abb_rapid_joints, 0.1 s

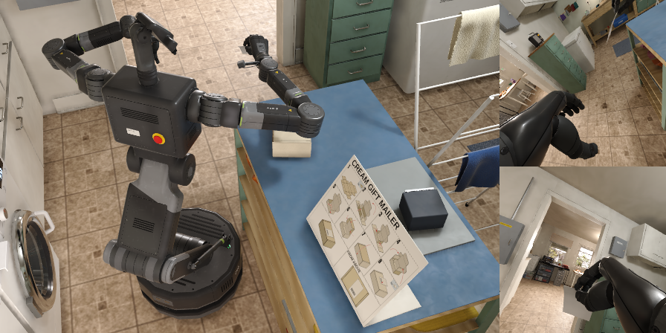R joints 62 70 -63 124 -1 -15 98, 510 -157 228, 55 62 -56, 61 15 78, 0, tips 15 40 124, 24 51 125, 6 52 124, -10 43 56, -22 42 51. L joints 82 67 -69 125 75 -63 30, 440 199 150, 5 -9 -99, -86 50 -9, 70, tips 15 -4 124, 21 -89 125, 4 -90 125, -12 -90 121, -27 -90 108. Torso joints 277. Base. Camera -1139 -842 1412, 63 27 -73, 35 -93 -4
T_ROB_R: MoveAbsJ [61.9,70.3,-62.9,123.6,-1.4,-14.7,98.1], vmax, fine, tool0;
T_ROB_R: g_MoveTo 0.0;
T_ROB_R: Set_thumb [14.7,39.8,123.8];
T_ROB_R: Set_index [24.0,51.4,125.2];
T_ROB_R: Set_middle [5.8,51.7,123.7];
T_ROB_R: Set_ring [-10.1,43.1,55.9];
T_ROB_R: Set_little [-22.1,41.8,50.7];
T_ROB_L: MoveAbsJ [81.6,67.3,-68.6,124.8,74.8,-62.7,30.4], vmax, fine, tool0;
T_ROB_L: g_MoveTo 70.0;
T_ROB_L: Set_thumb [15.2,-4.4,124.5];
T_ROB_L: Set_index [20.9,-89.3,125.1];
T_ROB_L: Set_middle [3.9,-89.5,125.5];
T_ROB_L: Set_ring [-12.2,-89.6,121.5];
T_ROB_L: Set_little [-27.4,-90.3,108.3];
Set_torso [276.9];
Set_base [0.0,0.0,0.0];

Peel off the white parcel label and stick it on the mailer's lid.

T_ROB_R: Set_thumb [14.7,45.4,121.9];
T_ROB_R: Set_index [22.6,48.5,124.5];
T_ROB_R: Set_middle [5.4,47.9,121.9];
T_ROB_R: Set_ring [-10.2,43.3,55.8];
T_ROB_R: Set_little [-21.8,41.8,50.6];
T_ROB_L: g_MoveTo 70.1;
T_ROB_L: Set_thumb [15.4,-4.5,124.5];
T_ROB_L: Set_index [20.9,-89.2,125.1];
T_ROB_L: Set_middle [3.8,-90.2,125.7];
T_ROB_L: Set_ring [-12.2,-89.8,121.4];
Set_base [-0.5,1.0,-1.0];
